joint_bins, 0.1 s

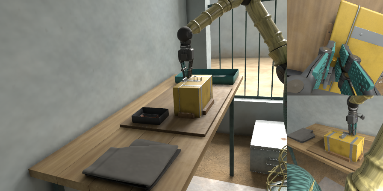R joints 162 24 18 108 -32 -66 144, 656 -255 198, -1 -3 -100, -89 46 0, 12. Torso joints 413. Base. Camera 885 1210 529, 3 -96 -28, -100 0 -10

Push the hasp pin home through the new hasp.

128 128 128 128 128 128 128 60 128 128 128 128
